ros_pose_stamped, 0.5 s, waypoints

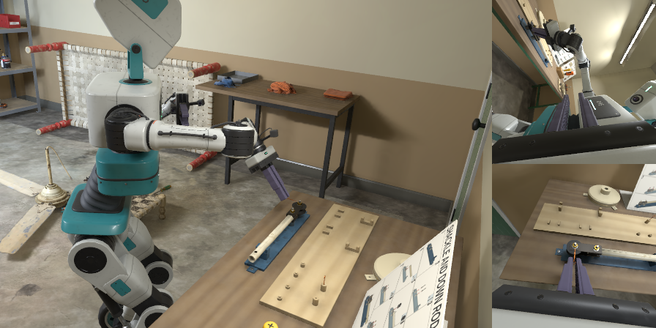R 547 -148 71, 50 -41 -76, -63 -77 0, 7. L 232 149 239, 5 -100 0, -1 0 100, 24. Base. Camera 168 -1369 701, 18 91 -38, 98 -17 6
right_pose: {position: {x: 0.5466, y: -0.1476, z: 0.0706}, orientation: {x: 0.885, y: -0.315, z: 0.323, w: 0.116}}
right_gripper: {position: 0.0075}
left_pose: {position: {x: 0.2322, y: 0.1488, z: 0.2394}, orientation: {x: 0.708, y: 0.016, z: 0.022, w: 0.705}}
left_gripper: {position: 0.0236}
base: {forward: 0.0000, left: 0.0000, turn_left: 0.000}

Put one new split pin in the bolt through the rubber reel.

right_pose: {position: {x: 0.5508, y: -0.1507, z: 0.0705}, orientation: {x: 0.884, y: -0.314, z: 0.324, w: 0.119}}
right_gripper: {position: 0.0004}
left_pose: {position: {x: 0.2319, y: 0.1490, z: 0.2395}, orientation: {x: 0.708, y: 0.016, z: 0.022, w: 0.706}}
base: {forward: 0.0002, left: 0.0000, turn_left: 0.000}
